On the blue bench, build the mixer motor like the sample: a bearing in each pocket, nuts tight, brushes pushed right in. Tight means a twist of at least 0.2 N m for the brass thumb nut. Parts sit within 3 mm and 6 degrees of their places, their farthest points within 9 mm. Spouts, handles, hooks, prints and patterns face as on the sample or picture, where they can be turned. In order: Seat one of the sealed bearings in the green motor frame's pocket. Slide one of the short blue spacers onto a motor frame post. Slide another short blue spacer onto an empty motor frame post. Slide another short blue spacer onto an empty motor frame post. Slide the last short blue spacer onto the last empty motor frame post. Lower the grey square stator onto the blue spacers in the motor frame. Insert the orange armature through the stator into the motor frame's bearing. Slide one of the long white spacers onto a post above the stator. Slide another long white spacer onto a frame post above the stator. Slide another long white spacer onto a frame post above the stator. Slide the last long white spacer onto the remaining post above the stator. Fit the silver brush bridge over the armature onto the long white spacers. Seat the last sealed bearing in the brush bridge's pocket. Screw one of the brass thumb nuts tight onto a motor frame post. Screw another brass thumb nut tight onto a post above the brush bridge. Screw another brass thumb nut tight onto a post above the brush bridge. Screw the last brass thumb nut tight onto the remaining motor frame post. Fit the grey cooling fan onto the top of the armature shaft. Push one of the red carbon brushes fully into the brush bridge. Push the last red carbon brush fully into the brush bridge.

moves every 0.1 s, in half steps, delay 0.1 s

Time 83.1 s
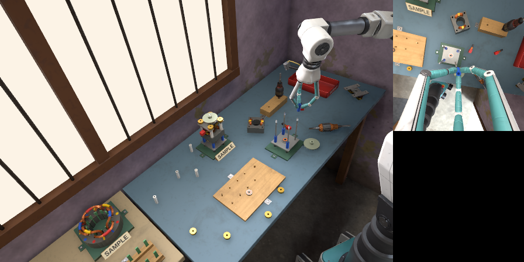C543 R574691476493599514589499545009t500490700i508506700m489506700e664628489

R496534501489522495500
R498532499491522495500
R498524499493516496500
R499514498497510497500
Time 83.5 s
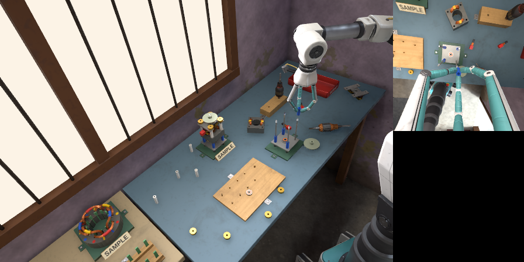C543 R574696477498600509594499534009t500490700i508506700m489506700e662632490

hold
R499500498
hold
hold
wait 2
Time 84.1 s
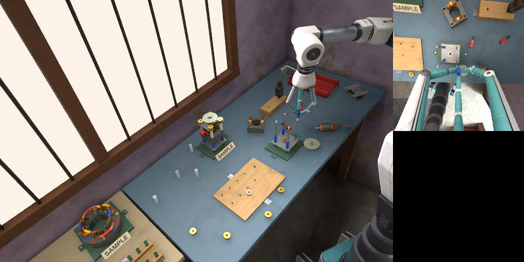C543 R574698477499600507595498530009t500490700i508506700m489506700e661633490

hold
R497506497
R493514496
R495524496
R495532496
R499550498
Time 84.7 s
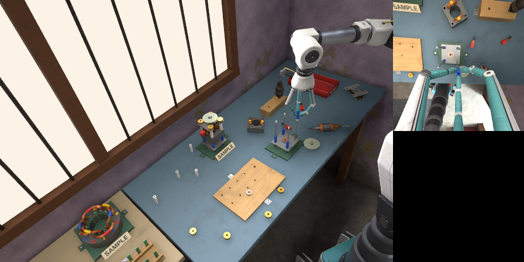C543 R574701476499600507595498530009t500490700i508506700m489506700e661634490

R499572498
R499596498
R499610498
R499610498
